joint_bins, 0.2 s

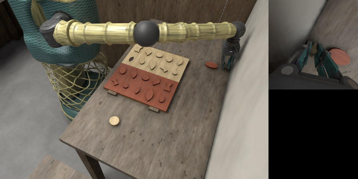R joints 105 5 60 49 -65 -74 -57, 1008 21 26, 13 -1 -99, -99 -10 -13, 20. Torso joints 476. Base. Camera 754 -955 852, -19 59 -78, 95 31 0

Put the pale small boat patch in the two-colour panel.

130 128 128 128 129 127 128 0 128 128 128 128
